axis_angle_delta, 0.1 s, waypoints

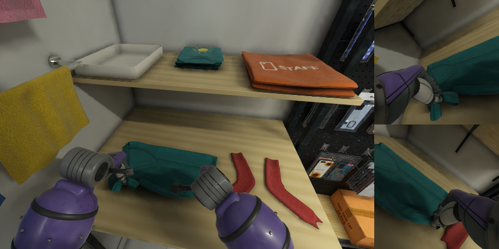R 462 11 846, 0 0 -100, 100 -2 0, 0, tips 15 38 126, 22 51 126, 8 51 127, -13 47 122. L 436 277 888, 0 0 -100, -95 -30 0, 0, tips 15 -38 125, 21 -51 126, 4 -50 125, -13 -47 122. Base. Head 10 38. Camera 158 15 1360, 78 14 -61, 17 -98 0

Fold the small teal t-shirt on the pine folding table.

right position: 0.9 -0.3 0.6; rotation: 0.00 0.00 -1.00 1.0; gripper: 0.0; thumb: 0.4 4.0 -1.8; index: -0.3 -2.0 -1.0; middle: -0.3 -1.4 -0.7; ring: 0.0 0.1 0.0
left position: 3.1 -0.5 1.0; rotation: 0.00 0.01 -1.00 9.9; thumb: 0.4 -3.5 -1.7; index: -0.3 2.1 -0.9; middle: 0.0 0.8 -0.4; ring: 0.0 -0.1 0.0
base: 0.0 0.0 0.0
head: -0.5 0.4
